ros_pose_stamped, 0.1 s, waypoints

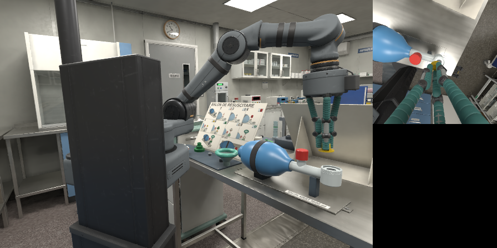R 196 -482 1049, -1 -6 -100, 47 -88 5, 12. Base. Camera -453 -357 1199, 90 41 -15, 41 -91 -4
pose: {position: {x: 0.1961, y: -0.4821, z: 1.0486}, orientation: {x: 0.970, y: 0.241, z: -0.012, w: 0.028}}
gripper: {position: 0.0123}
base: {forward: 0.0000, left: 0.0000, turn_left: 0.000}

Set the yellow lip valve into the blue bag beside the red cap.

pose: {position: {x: 0.1874, y: -0.4946, z: 1.0253}, orientation: {x: 0.972, y: 0.234, z: 0.000, w: 0.002}}
gripper: {position: 0.0090}
base: {forward: -0.0001, left: 0.0007, turn_left: -0.001}
